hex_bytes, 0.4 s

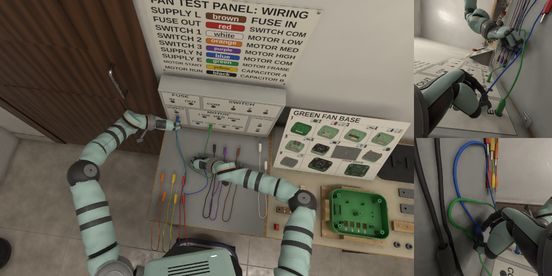R -34 1140 341, -4 76 65, -100 1 -7, 2, tips 14 27 90, 17 47 91, 6 38 53. L -129 1053 458, 42 81 40, -91 34 25, 0, tips 15 -33 90, 16 -43 91, 6 -38 53. Base. Camera 1146, 0 93 36, 100 0 0

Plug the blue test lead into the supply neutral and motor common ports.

7E880C803800800800FFF800800800800800800800800800800800800800800800FFF800800800800800800800800800800800800
